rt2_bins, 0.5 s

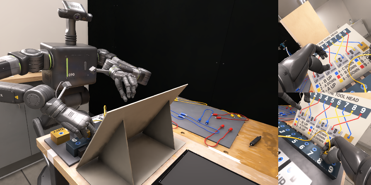R 516 -211 922, 4 43 -90, 95 27 17, 0, tips 19 38 124, 24 48 123, 8 55 125, -10 42 56, -22 42 51. L 553 -54 1053, 61 -20 -76, -75 14 -64, 26, tips 15 -27 125, 23 -67 125, 6 -68 125, -10 -40 66, -21 -39 59. Base. Camera 996 -536 1292, -59 74 -32, 76 64 8

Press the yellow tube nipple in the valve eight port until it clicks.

0 128 128 129 128 128 128 185 125 98 137 130 149 132 129 150 133 128 126 136 128 127 133 127 128 128 128 128 128 187 128 128 128 128 128 128 128 128 128 128 128 128 128 128 128 128 128 128
